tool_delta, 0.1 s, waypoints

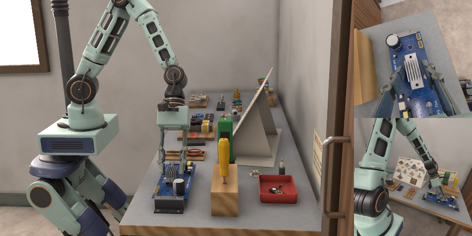R -39 482 1148, -8 86 -50, -99 -1 14, 44. Base. Camera 556, -1 28 96, 100 5 0

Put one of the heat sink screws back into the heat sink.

R500500500501500500500 B500500500
